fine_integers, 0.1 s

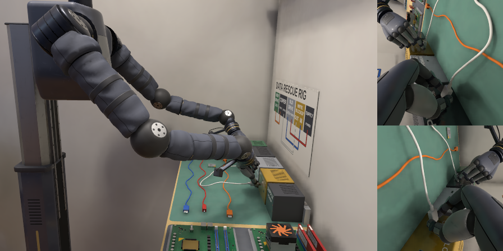R 633 -14 47, 63 10 -77, -18 98 -2, 3, tips 25 36 123, 15 61 127, 6 45 62, -10 44 56, -22 42 51. L 651 189 45, 57 -13 -81, 22 98 0, 3, tips 23 -34 123, 16 -60 126, 6 -45 62, -10 -43 56, -22 -42 51. Base. Camera 341 -974 466, 5 97 -22, 100 -4 2
63341,-1436,4706,-2294,24387,537,251,2489,3553,12335,1523,6107,12669,638,4501,6228,-1017,4351,5552,-2199,4191,5070,65146,18898,4492,2762,25064,-950,284,2282,-3450,12324,1636,-5977,12634,640,-4491,6239,-1017,-4305,5579,-2208,-4200,5062,0,0,0

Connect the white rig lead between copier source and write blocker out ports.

64243,-1705,4553,-2619,24360,642,0,2239,5257,11683,1872,3960,11920,634,4507,6227,-1029,4374,5513,-2138,4117,5104,65646,18896,4394,2694,25027,-953,0,2198,-6212,11066,2160,-2706,11015,635,-4494,6233,-1082,-4394,5507,-2167,-4196,5054,14,-1,2
